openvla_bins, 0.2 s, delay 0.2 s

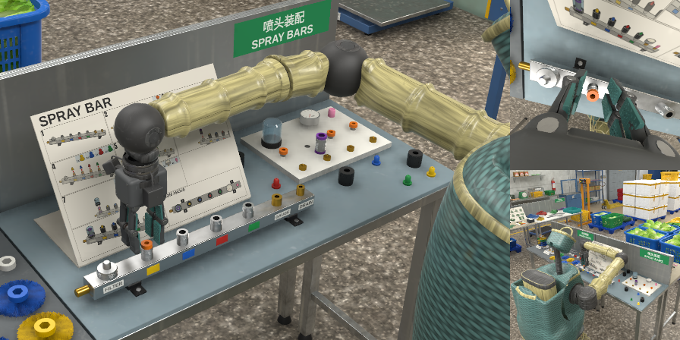R -210 122 1588, -5 84 54, 78 -30 54, 39. Base. Camera 1050, 4 -84 -54

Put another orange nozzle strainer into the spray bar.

129 123 124 128 128 128 87 128 128 128
